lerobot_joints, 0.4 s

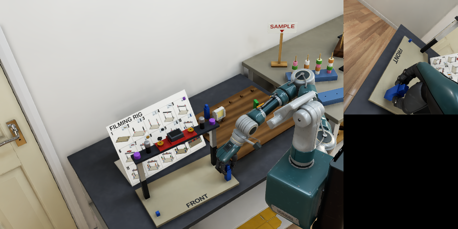R joints 103 55 -111 134 81 -40 14, 375 -25 837, 0 2 -100, 35 94 2, 21, tips 15 26 124, 24 62 126, 7 63 126, -10 42 56, -22 41 51. Torso joints 558. Base. Camera -286 852 2085, 57 -52 -64, -73 -67 -11
{"j1.pos": 103.2, "j2.pos": 54.7, "j3.pos": -110.8, "j4.pos": 134.3, "j5.pos": 80.5, "j6.pos": -40.1, "j7.pos": 13.6, "grip.pos": 22, "thumb_x.pos": 14.7, "thumb_y.pos": 26.3, "thumb_z.pos": 124.3, "index_x.pos": 23.9, "index_y.pos": 62.2, "index_z.pos": 125.7, "middle_x.pos": 6.5, "middle_y.pos": 62.8, "middle_z.pos": 125.6, "ring_x.pos": -10.3, "ring_y.pos": 41.7, "ring_z.pos": 56.4, "little_x.pos": -21.9, "little_y.pos": 41.4, "little_z.pos": 50.9, "t1.pos": 557.7, "forward.pos": 0.0, "left.pos": 0.0, "turn_left.pos": 0.0}

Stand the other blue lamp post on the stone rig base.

{"j1.pos": 107.0, "j2.pos": 55.1, "j3.pos": -107.9, "j4.pos": 134.7, "j5.pos": 86.9, "j6.pos": -43.1, "j7.pos": 12.4, "grip.pos": 31, "thumb_x.pos": 15.5, "thumb_y.pos": 24.8, "thumb_z.pos": 124.3, "index_x.pos": 23.9, "index_y.pos": 68.7, "index_z.pos": 125.7, "middle_x.pos": 6.5, "middle_y.pos": 68.8, "middle_z.pos": 125.6, "ring_x.pos": -10.2, "ring_y.pos": 40.6, "ring_z.pos": 62.5, "little_x.pos": -21.0, "little_y.pos": 39.2, "little_z.pos": 56.0, "t1.pos": 557.7, "forward.pos": 0.0, "left.pos": -0.1, "turn_left.pos": 0.0}
